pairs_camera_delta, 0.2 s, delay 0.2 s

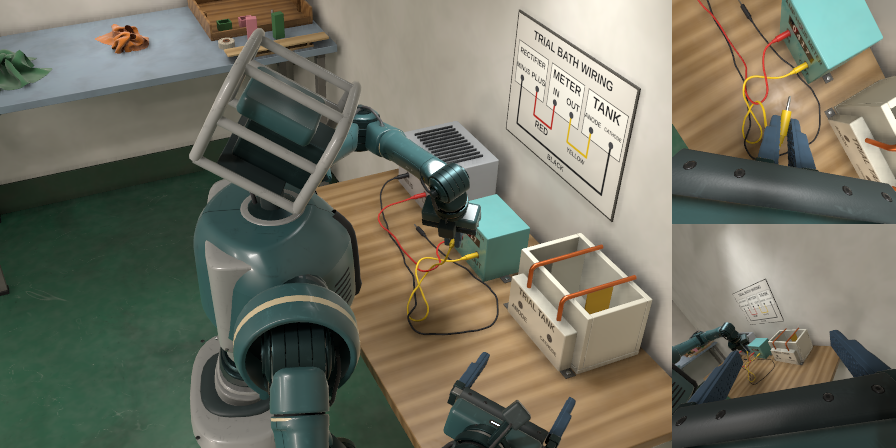R 243 209 1086, 53 -45 72, 84 42 -35, 110. L 245 33 1764, 15 53 83, 93 20 -29, 11. Base. Camera 1250, -2 -81 -59

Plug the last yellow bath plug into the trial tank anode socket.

R: position x=+0 y=+0 z=+0 | L: position x=+45 y=+50 z=-30 rotation rx=+0.1 ry=+14.7 rz=+10.3 grip=-11
